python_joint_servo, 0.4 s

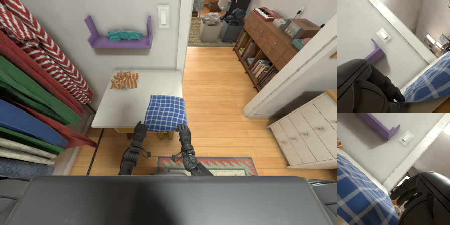R joints -19 17 -38 102 -92 -34 100, 396 -71 830, 69 7 -72, 71 7 70, 56, tips 13 5 105, 18 73 106, 3 74 106, -11 74 102, -23 74 92. L joints -26 3 -7 100 -13 14 12, 421 139 834, 76 -14 -64, -63 11 -77, 0, tips 13 -31 106, 18 -43 105, 3 -40 107, -10 -38 102, -23 -74 91. Torso joints 808. Base. Head 0 57. Camera 121 1 1469, 54 0 -84, 0 -100 0
right.servo_j([-0.329, 0.299, -0.660, 1.784, -1.610, -0.599, 1.753])
right.gripper.move(0.056)
right.move_thumb(0.013, 0.005, 0.105)
right.move_index(0.018, 0.073, 0.106)
right.move_middle(0.003, 0.074, 0.106)
right.move_ring(-0.011, 0.074, 0.102)
right.move_little(-0.023, 0.074, 0.092)
left.servo_j([-0.458, 0.045, -0.114, 1.739, -0.233, 0.249, 0.215])
left.gripper.move(0.000)
left.move_thumb(0.013, -0.031, 0.106)
left.move_index(0.018, -0.043, 0.105)
left.move_middle(0.003, -0.040, 0.107)
left.move_ring(-0.010, -0.038, 0.102)
left.move_little(-0.023, -0.074, 0.091)
torso.move(0.808)
base.move(0.000, 0.000, 0.000)
head.move(0.001, 1.000)

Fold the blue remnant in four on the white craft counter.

right.servo_j([-0.327, 0.300, -0.658, 1.783, -1.609, -0.597, 1.755])
right.move_thumb(0.013, 0.005, 0.104)
right.move_little(-0.023, 0.076, 0.092)
left.move_thumb(0.014, -0.047, 0.099)
left.move_index(0.017, -0.035, 0.102)
left.move_middle(0.004, -0.034, 0.103)
left.move_ring(-0.010, -0.039, 0.102)
left.move_little(-0.023, -0.071, 0.091)
